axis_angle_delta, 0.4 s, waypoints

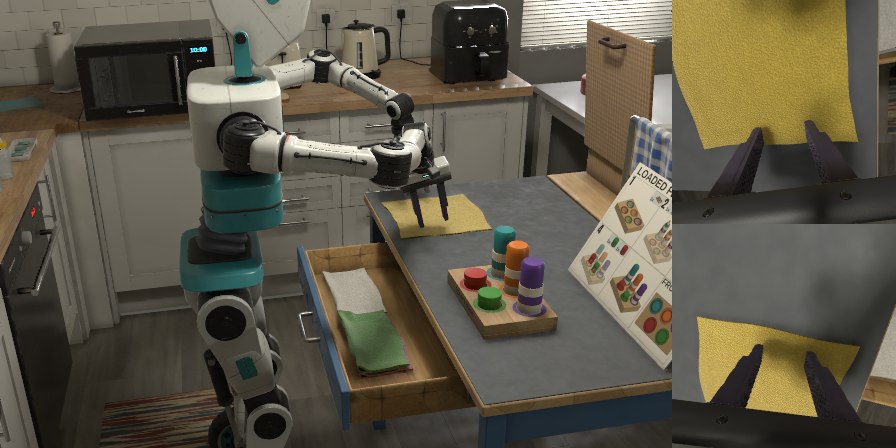R 535 -5 904, 23 15 -96, -97 4 -23, 56. L 537 189 904, 18 1 -98, -98 -2 -18, 55. Base. Camera 3 -1851 1776, 13 90 -42, 99 -16 -3

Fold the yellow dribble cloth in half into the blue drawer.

right position: 3.8 -0.2 0.6; rotation: -0.35 0.92 0.20 14.5
left position: 3.6 0.0 0.6; rotation: -0.05 1.00 -0.01 10.4
base: 0.0 0.0 0.0
